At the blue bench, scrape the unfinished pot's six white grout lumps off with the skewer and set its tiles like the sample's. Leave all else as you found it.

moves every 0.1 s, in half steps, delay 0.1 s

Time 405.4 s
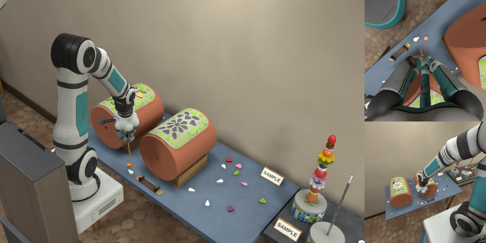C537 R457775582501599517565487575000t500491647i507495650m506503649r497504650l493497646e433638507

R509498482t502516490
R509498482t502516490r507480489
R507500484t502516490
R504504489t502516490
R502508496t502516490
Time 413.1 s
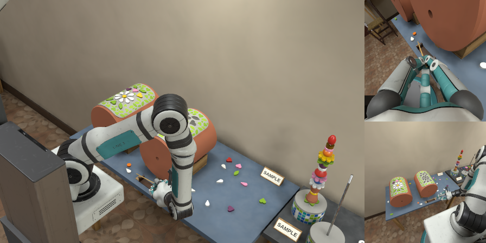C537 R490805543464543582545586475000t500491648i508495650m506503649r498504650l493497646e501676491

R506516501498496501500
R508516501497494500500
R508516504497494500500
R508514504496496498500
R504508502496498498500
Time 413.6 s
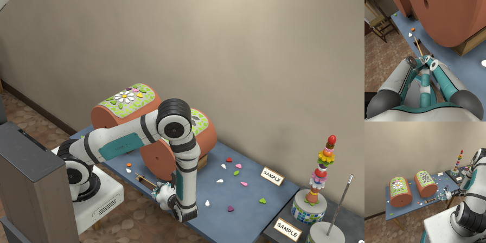C537 R492809543460544580546586476000t500491648i507495650m506504649r497505650l493498647e504681492

hold
hold
hold
R503498503498496501500t500506497i494503497m495493496r502494498l505501497
R506500508498492501500t500501500i500501500m500499500r500500501l501500500
R510502512496488501500t500499500i501500498m501501498l499500500
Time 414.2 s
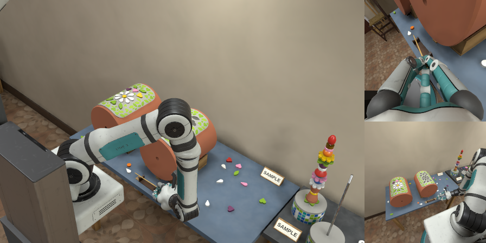C537 R493810544459546579546585475000t500491648i507495650m506504649r497505650l492498647e504681494

R512504514493488498500i501499498m501501498r499501499
R512504511488490492500t500499500i501499498r499501498l499499500
R508506509482492484500t500498500i502499499m501501499r499502498l498499500
R504510505478494477500t500496500i504499499m503504499r497504498l495498500
R500512503474496472500t500494499i506500498m504506498r495506498l493498500
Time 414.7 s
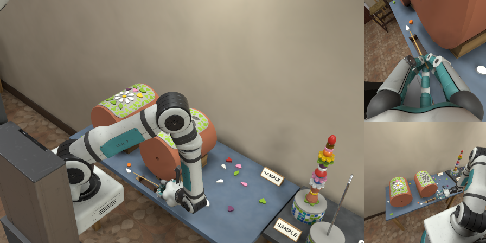C537 R496812547454555570553580472004t500489648i511494649m508507648r496508649l491497647e502678500

R497512503474500472500t500496499i504501498m503505499r495504499l495499500
R496510501478500474500t500498499m501504499
R497510500482500479500i500501499m499502500r498501500l499500500
R497506500486500483500l501500500
R497502500491500489500m499500500l501500500
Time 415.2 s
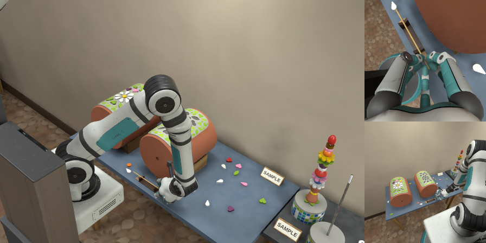C537 R497816547469577556570558458015t500484647i515495647m510512646r491512647l485496647e494669507

hold
R499500498499500498500
hold
hold
hold
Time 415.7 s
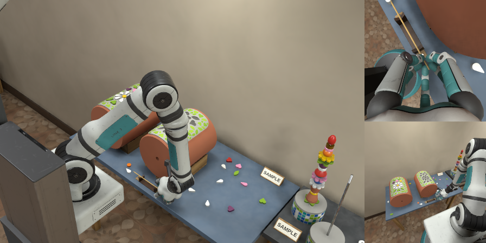C537 R496817547473581552573553456015t500484647i515495646m509512646r491512647l486496647e492667508

Rt500497500i503499500m502503500r498503500l496499500
Rt500495500i505499500m503504500r497504500l495498500
hold
hold
hold
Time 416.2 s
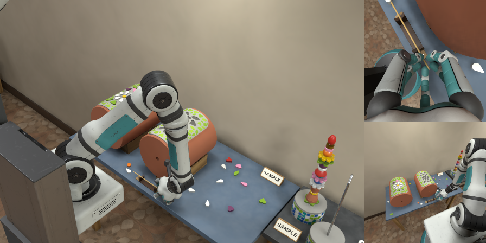C537 R496817547473581552573553456023t500480647i518494646m511515646r489515647l482494647e492667508

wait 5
R500498497
R505498493
R509498489
R514498486
R519496482
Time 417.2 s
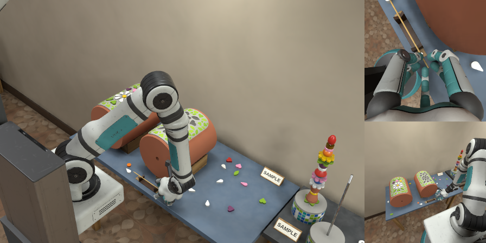C537 R498817546473581552573553456025t500479647i520494647m512516647r488516647l481494647e492667507

R522492479
R520486480
R519478482
R514480486
R506488492
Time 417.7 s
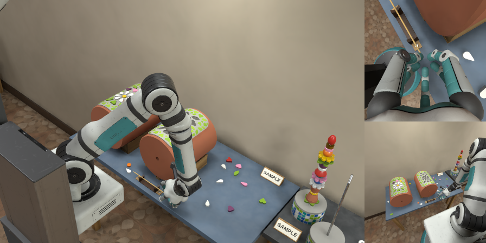C537 R503814541473581552573553456025t500479647i520494647m512516647r488516647l481494647e492666503

hold
hold
hold
hold
R499494498
R499486498500498497500
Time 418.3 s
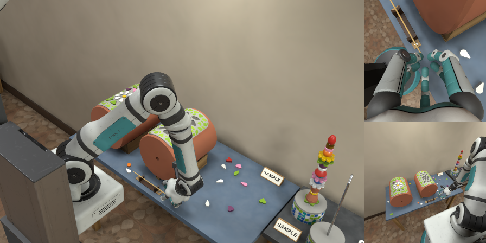C537 R504813540473581552573553456025t500479647i520494647m512516647r488516647l481494647e491665502

R496468495501490494500
R492454491502478490500
R487446487506458479500
R484444487507438471500
R484444493509428467500
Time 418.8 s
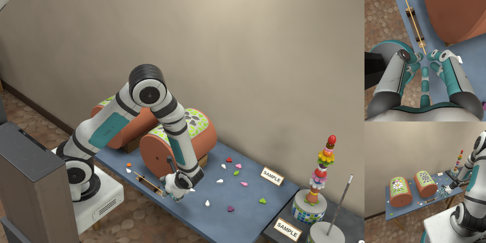C537 R502803538471583548586544476025t500479647i520494647m512516647r488516647l481494647e484658501

R483446501509424467500
R482446507507422468500
R485446510508422470500
R486446512510422471500
R486446514508422472500
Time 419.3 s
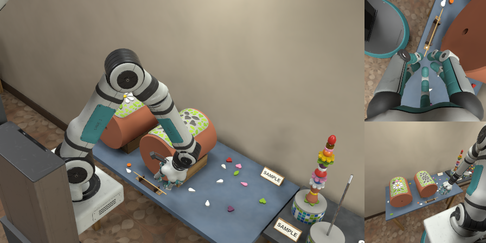C537 R498788539468589533588515544025t500479647i520494647m512516647r488516647l481494647e468647503

R486448517507422474500
R485448520507422474500
R487448522508422475500
R488446523506422476500
R491446523504420476500
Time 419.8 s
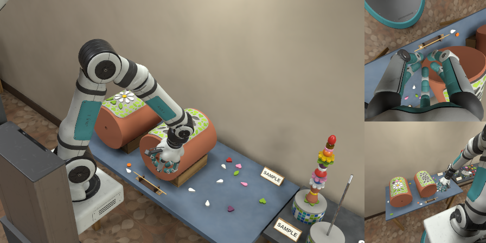C537 R495775544473595517536494593025t500479647i520494647m512516647r488516647l481494647e452640502

R489446525504420476500
R486446524504422476500
R487446522502422477500
R487446522500424479500
R490448522499428480500
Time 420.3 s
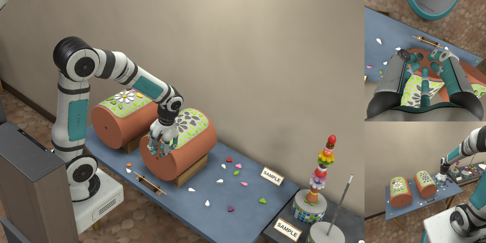C537 R492760550488599504462492592025t500479647i520494647m512516647r488516647l481494647e437637498

R490456519499438483500
R493466514500452487500
R495478507499470493500
R498488504499486496500
hold
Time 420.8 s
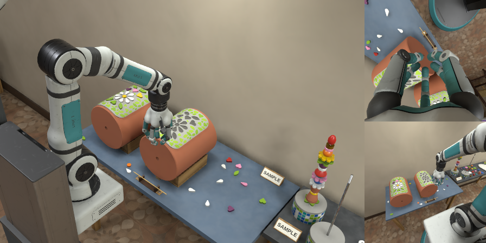C537 R490751554500600500425500566025t500479647i520494647m512516647r488516647l481494647e429636493

R502500499500500500500
R500500497
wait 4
R502500496
hold
hold
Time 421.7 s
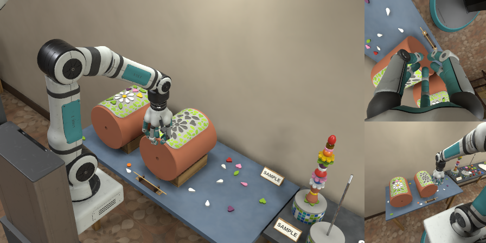C537 R490751554500600500424500566025t500479647i520494647m512516647r488516647l481494647e429636492

hold
Rt500497501i505498502m502503501r498503501l495498502
Rt500480506i526491507m512516506r488516505l475492505
Rt500458506i561480502m526537506r474536505l437480501
Rt500444501i577475488m531543502r466547500l421475488
Rt500449495i570477476m531543495r469543495l429477477
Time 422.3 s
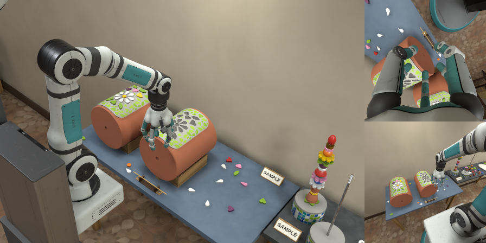C537 R490751554500600500425500566078t500452653i556482654m527538653r473537653l445482654e429636492

Rt500468493
hold
Ri507498494
Rl497499497
hold
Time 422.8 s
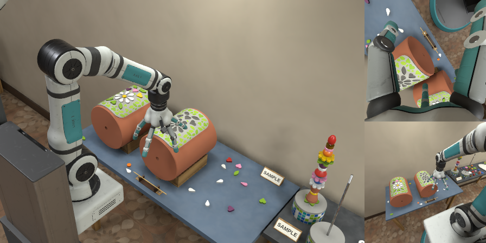C537 R490751554500600500425500566158t500410647i612464630m553572647r447572647l388464630e429636492

Rt500503500m500499499r500499500
Rt500508500m497496499r502497500
Rt500511500m495494500r505494500
Rt500511500m494493500r506492500
Rt500509500m494492500r506491500
Rt500507500m494491500r506491500
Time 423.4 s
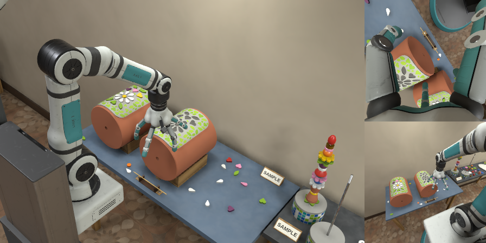C537 R490751554500600500425500566146t500421647i612463629m548567647r452566647l387463629e429636492

Rm494491500r506492500
Rt500504500m494491500r506492500
Rt500505500m494491500r506492500
Rt500507500m494491500r506492500
Rt500508500m493491500r506491500
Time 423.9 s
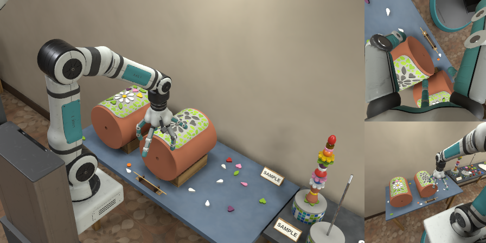C537 R490751554500600500425500566120t500430647i612463629m539554647r461554647l387463629e429636492

Rt500508500m493491500r507491500
Rt500508500m493491500r507491500
Rt500508500m493491500r507491500
Rt500507500m493490497r507491498
Rt500508500m493490493r507490494
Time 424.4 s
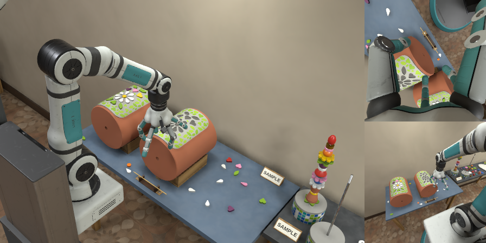C537 R490751554500600500425500566091t500442647i612463629m529541647r470541647l387463629e429636492

Rt500509500m493490489r507490490
Rt500511499m494491488r506491489
Rt500511495m494492492r506492491
Rt500512491m494492496r506492495
Rt500511489m495493499r506492498
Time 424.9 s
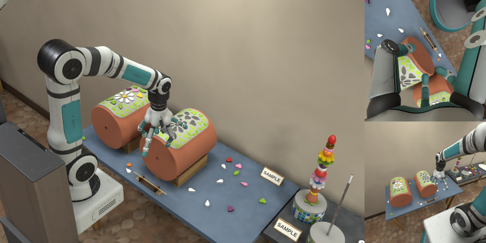C537 R490751554500600500425500566057t500456645i612463629m519526634r480527635l387463629e429636492

Rt500511491m498497500r504495499
Rt500510494m498497500r503496499
Rt500508497
Rt500506499
Rt500495502m499498499r501498499l501500501
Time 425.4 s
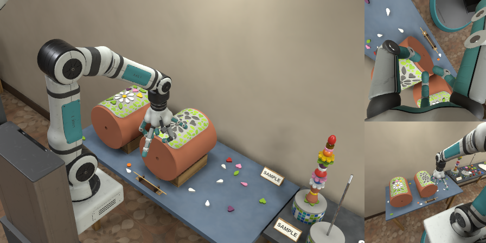C537 R490751554500600500425500566034t500473633i612463629m514520633r486519633l387463629e429636492

Rt500497501m500499500r500499500l500500501
Rt500503499
Rr500501500
Rt500505499
Rl499500499
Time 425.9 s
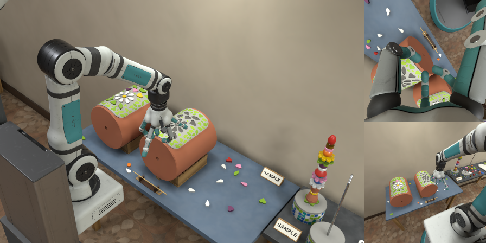C537 R490751554500600500425500566031t500475633i612463629m514518633r486518632l388464630e429636492

hold
hold
Rl498499498 B500497500
B500486499
B501471497
Rl500500499 B502459496
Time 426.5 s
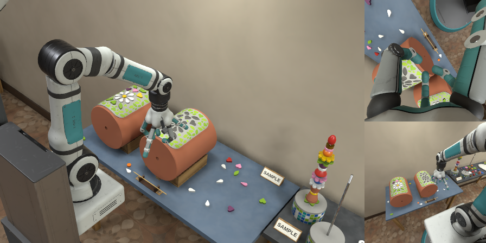C537 R492751552500600500425501566030t500477633i612464629m514518633r487519632l387463629e430636491

B502458496
B501466496
B500483498
Rl499500500
Rl500500501
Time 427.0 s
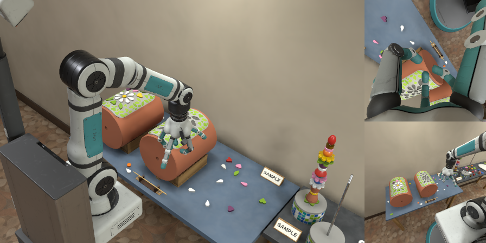C537 R508751540500600500425500567030t500477633i612464629m514518633r487519632l388464629e445636480

Rl500500501
hold
hold
hold
hold
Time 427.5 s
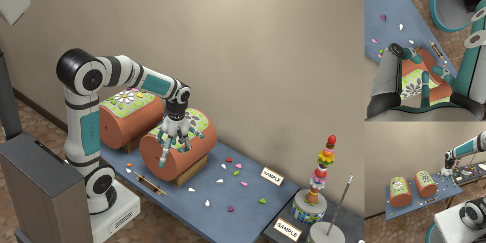C537 R506751541500600500425500567030t500477633i612464629m514518633r487519632l388464630e444636480

hold
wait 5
R503502497500504500500t500499500m501502500r499501501
R506506495500510500500
R516518492497524500500r499501500
R527532488496540501500t500499500
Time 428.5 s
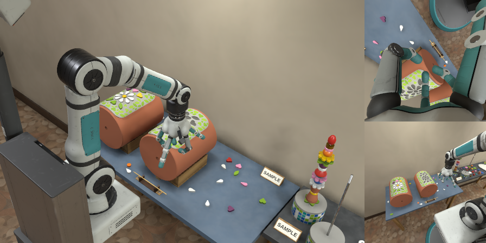C537 R507752541500600500428500569032t500476633i612464629m514519633r486519633l388464630e445636481

R537546485494556499500
R544556481496568498500
R549562477495576497500
R550564476495580497500
R549564477496580495500
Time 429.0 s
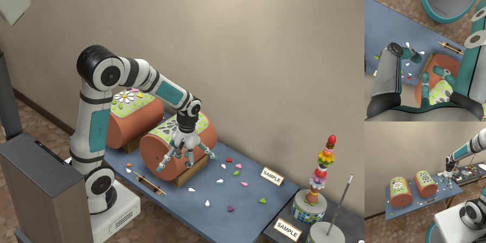C537 R517765537499600495473504596034t500475633i612464629m515520633r486520632l388464630e456638490

R548564476496580493500
R548564476496580493500
R546564477499580493500
R543564480501580492500
R540564482501580492500
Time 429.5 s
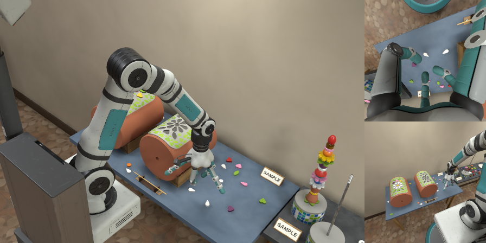C537 R530783531499600493546507588034t500475633i612464629m515520633r486520632l388464630e474644499

R534564487502582493500
R528562493502582493500
R518560500505582493500
R512560508506582495500
R507558512506582498500
